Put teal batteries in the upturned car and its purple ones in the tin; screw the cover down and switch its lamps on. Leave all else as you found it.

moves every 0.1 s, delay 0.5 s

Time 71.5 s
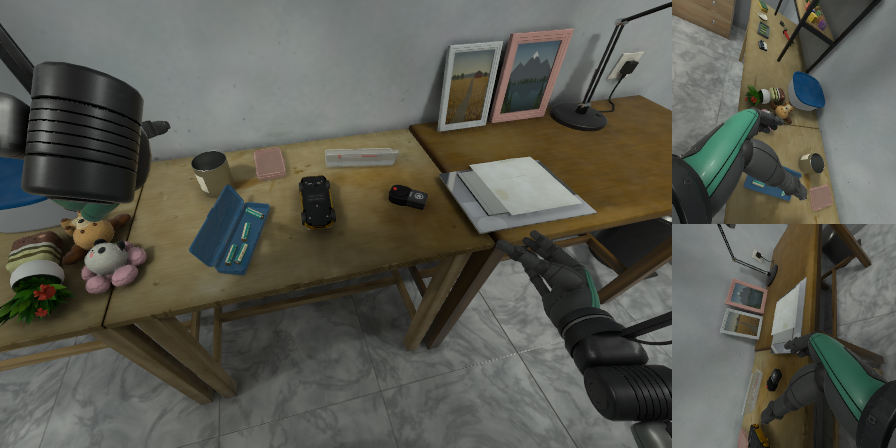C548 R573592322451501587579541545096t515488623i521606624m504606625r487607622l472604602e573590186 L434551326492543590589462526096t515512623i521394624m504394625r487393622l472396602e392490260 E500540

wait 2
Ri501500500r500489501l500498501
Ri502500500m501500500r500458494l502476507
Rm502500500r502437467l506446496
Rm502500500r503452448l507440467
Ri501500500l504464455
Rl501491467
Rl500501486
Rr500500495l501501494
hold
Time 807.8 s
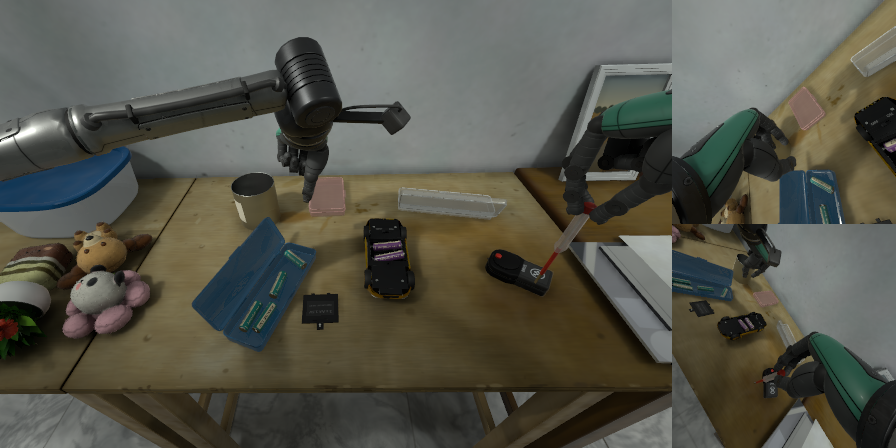C542 R563547308501600501455499590003t515538625i524556625m506557625r490543556l478542551e624534228 L489571351482598500502500400010t515471624i515435625m506456574r490460566l479461560e418527291 E505525

L538515483500501495500e523509504
L537518483499501495500e524510504
L534515484500501495500
L522510489
L509503495
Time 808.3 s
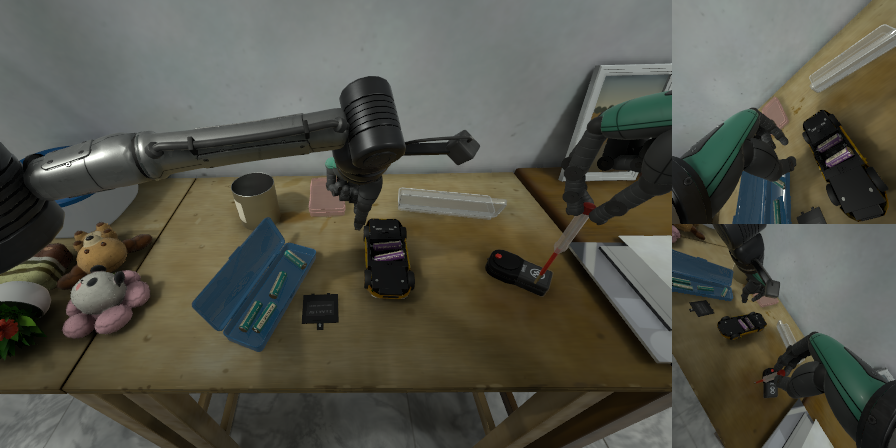C542 R563547308501600501455499590003t515538625i524556626m506557625r490543556l478542551e624534228 L509578340492600500498500400010t515471624i515435625m506456574r490460566l479461560e427531294 E505525

Rt502509498m500497499 L501499500500500499500
hold
hold
Rt502509497m500496499 L500502499497501500500t500497500i500501500
L500503499495502500500t500493499i500505499m500500498r500499498l500500498
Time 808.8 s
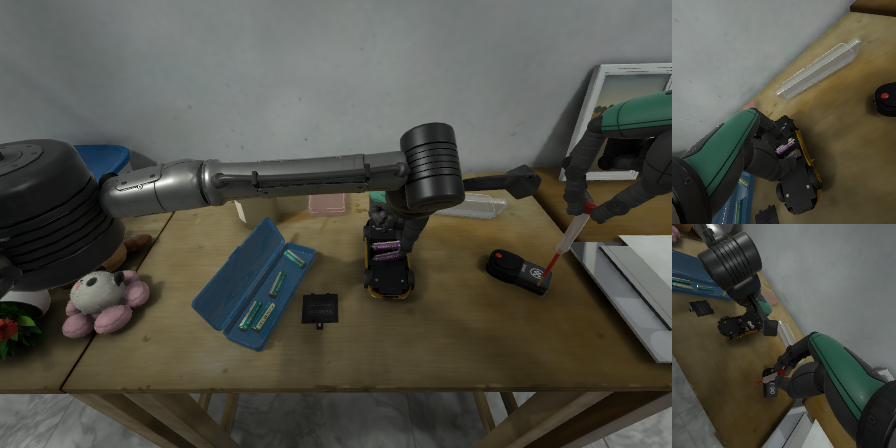C542 R563547308501600501456499590003t514538624i524555625m506557625r490543556l478542551e624534228 L525584333499600500497500400010t515471624i515435625m506456574r490460566l479461560e438535296 E505525

L500504500493503500500t500498500i500501500m500501500r500499500l500501500
Ri498493497m500496498 L500504500494503500500t500502500m500500501
Rt502510497 L500503500496502500500r500500501l500500501
hold
hold
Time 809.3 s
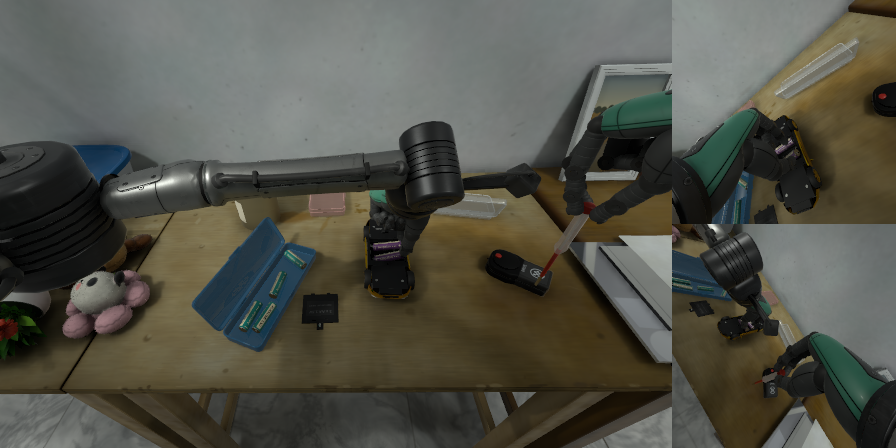C542 R563547308501600501455499590003t514538625i524555626m506557626r490543556l478542551e624534228 L525585333500600497496497400008t515470624i515436625m506456574r490460566l479461560e438535296 E505525

Rt502511496
hold
hold
Rm500496498 L500503499
L500507499
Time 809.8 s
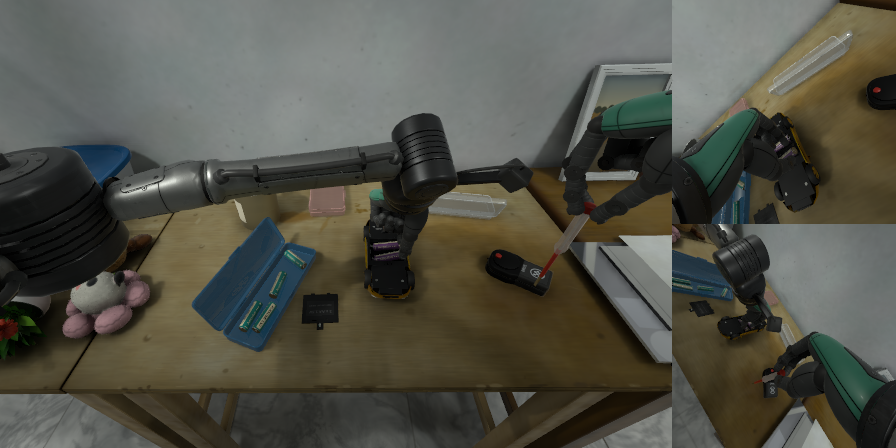C542 R563547308501600501455499590003t514538625i524555625m506557625r490543556l478542551e624534228 L525586333499600490493490401008t515470624i516436625m507456575r490460566l478461560e438536296 E505525

L500510500
L499509500
hold
hold
L500500500
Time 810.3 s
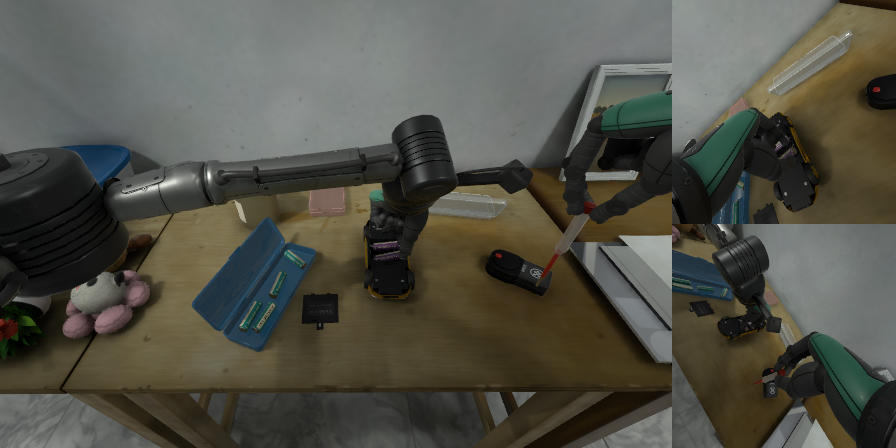C542 R563547308501600501455499590003t514538624i524555625m506557625r490543556l478542551e624534228 L525587332499600490493490401009t515470624i516436625m507456575r490460566l478461560e438536296 E505525

hold
hold
hold
Lt500495500i500503500
hold
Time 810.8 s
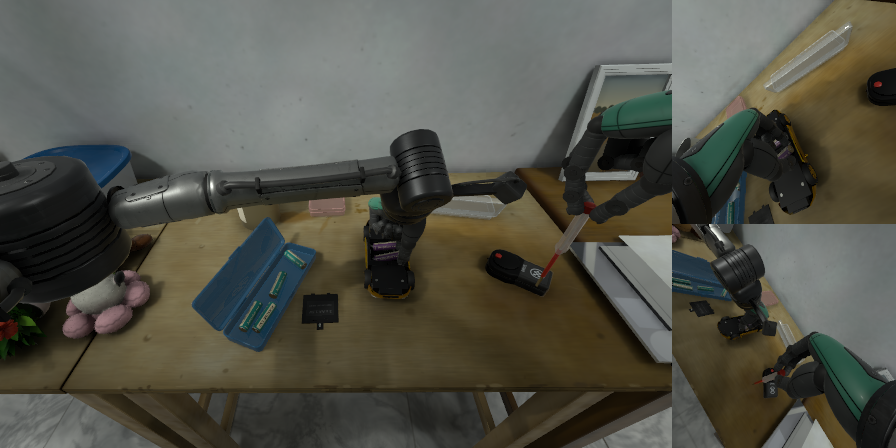C542 R563547308501600501455499590003t514538624i524555625m506557625r490543556l478542551e624534228 L525590332499600490493490401008t515470624i516437625m507456575r490460566l478461560e438538296 E505525

Lt500495500i500504500
Lt500495500i500504500
Lt500495500i500499500
Lt500496499i500503499m500500499r500500499
Lt500493497i501507497m500500497r500500497l501500497
hold
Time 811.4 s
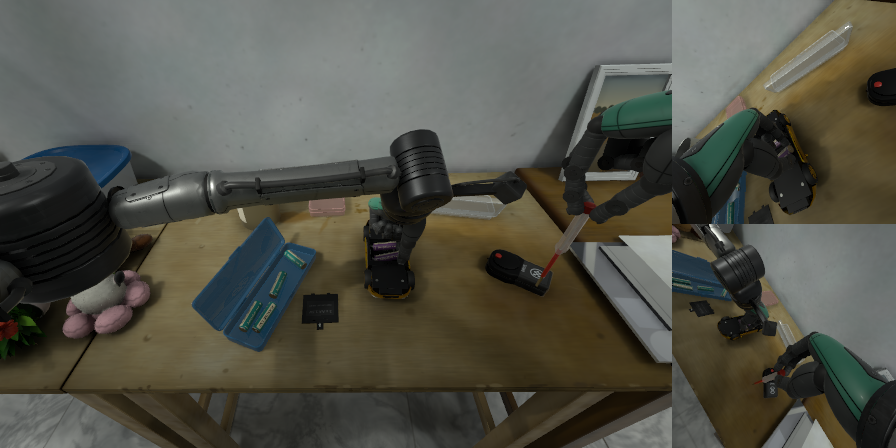C542 R563547308501600501455499590003t514538624i524555625m506557625r490543556l478542551e624534228 L525590333499600490493490401004t515467624i516439625m507456575r490460566l478461560e438538296 E505525

Lt500493498i501508498m500500497r500500497
Li501507499m500500497r500500497l501500498
Lt501492498m500500497l501500498
Lm500500497r500500497l500500498
Lm500500497l500500498
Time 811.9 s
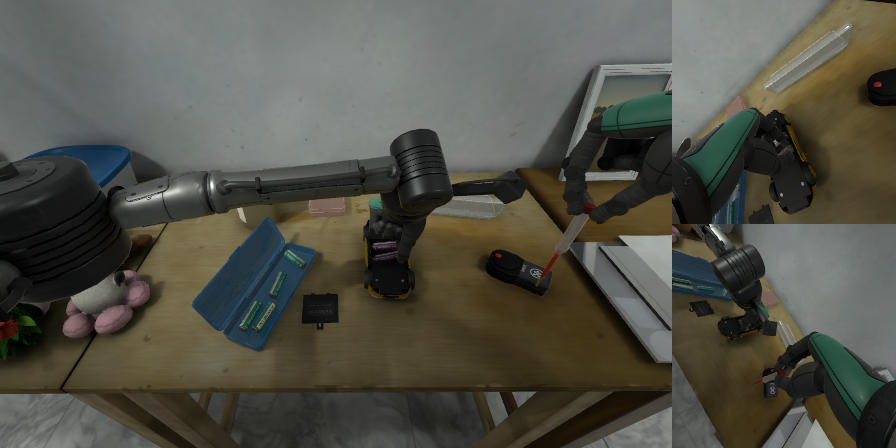C542 R563547308501600501455499590003t514538624i524555625m506557625r490543556l478542551e624534228 L525590333499600490493490401001t515465625i516440625m507456573r490460565l479461559e438538296 E505525

hold
Lm500500497r500499498l500499498
hold
hold
Rt503511497m500495498 Lr500499499l500499499
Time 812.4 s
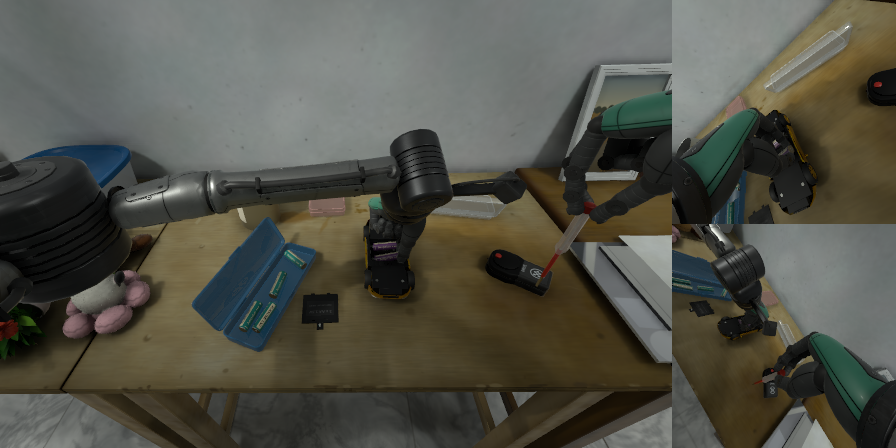C542 R563547308501600501455499590003t514538624i524555625m506557625r490543556l478542551e624534228 L525590333499600490493490401001t515465624i516441625m507456569r490460561l479461555e438538296 E505525

hold
hold
hold
hold
L500498500
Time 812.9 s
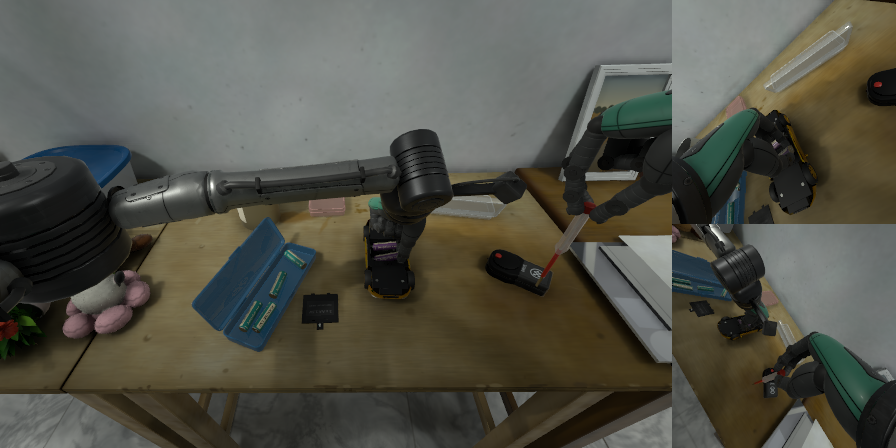C542 R563547308501600501455499590003t515538624i524555625m506557625r490543556l478542551e624534228 L525590333499600490493490401001t515465624i516441626m507456565r490459558l478460552e438538296 E505525

L500496500
L501494500
L502493499
L504494499
L504495500
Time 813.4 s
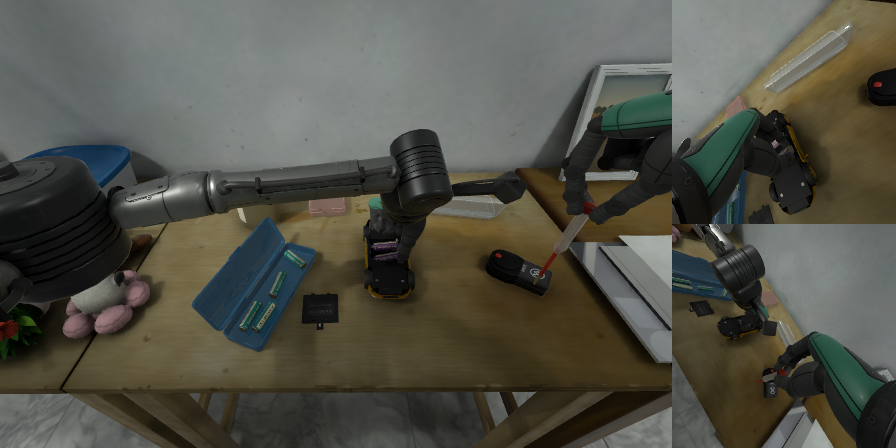C542 R563547308501600501455499590003t515538625i524555625m507556625r490543556l478542551e624534228 L525590333499600490493490401001t515465624i516441626m507456565r490458557l478459552e438538296 E505525

L503496500
hold
hold
hold
L500495500
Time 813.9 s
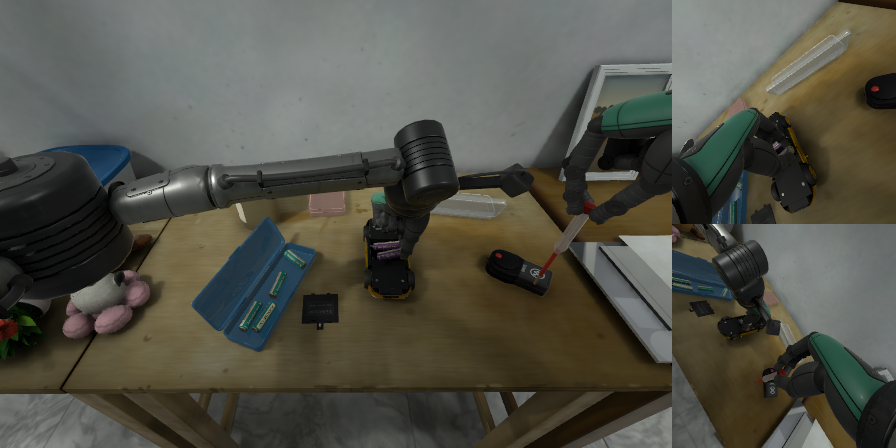C542 R563547308501600501455499590003t515538625i524555625m507556625r490543556l478542551e624534228 L526587332499600490493490401001t515465624i516441626m507456565r490458557l478459552e439537296 E505525

L500491500
L500488500
L500488499e501491500
L500488499
L500488499
L500493500
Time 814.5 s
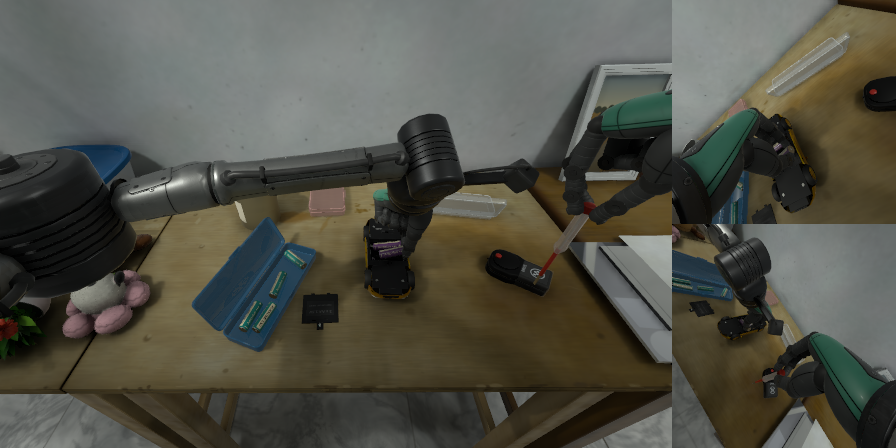C542 R563547308501600501455499590003t515538625i524555625m507556625r490543556l478542551e624534228 L526585332499600490493490401001t515465624i516441626m507456565r490458557l478459552e440537296 E505525

hold
hold
hold
L485492505501499500500
L471485511503498499500
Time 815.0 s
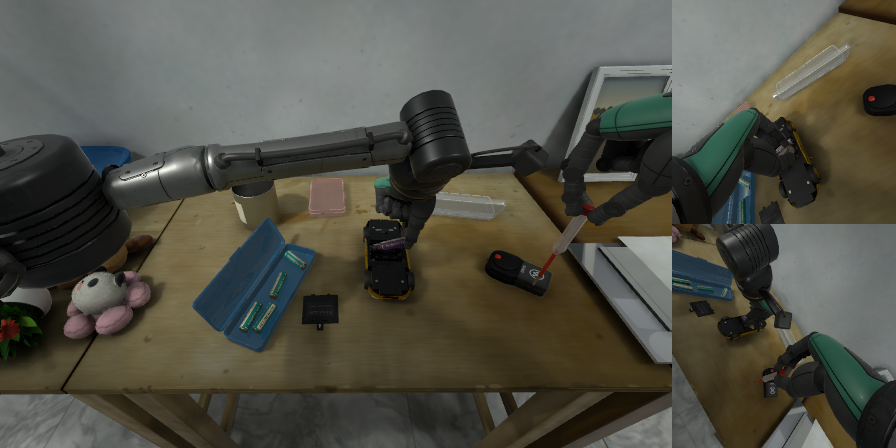C542 R563547309501600501455499590003t515538625i524555625m507556625r490543556l478542551e624534228 L526580333499600491493491401001t515465624i516441626m507456565r490458557l478459552e440534296 E505525

L462481515504498498500
L462483515504499498500
L462484516504499499500e467493493
L463485517503498499500e469493492
L463488519502497498500e471496491
